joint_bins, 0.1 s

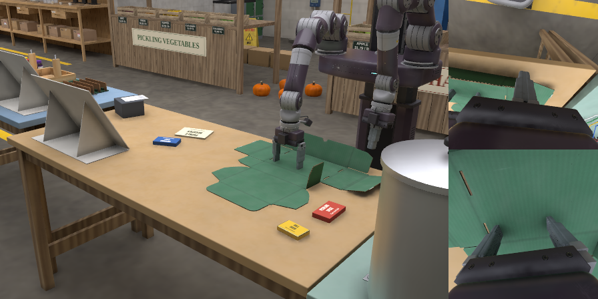R joints -17 79 3 66 0 31 17, 528 -43 15, 1 0 -100, 0 100 0, 93. L joints -3 34 43 116 -1 -24 2, 336 175 80, 21 -2 -98, 4 100 -1, 0. Torso joints 791. Base. Camera 1794 866 662, -67 -65 -36, -69 72 0

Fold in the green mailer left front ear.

128 128 128 128 128 128 128 254 130 139 126 115 127 132 127 1 128 128 128 128
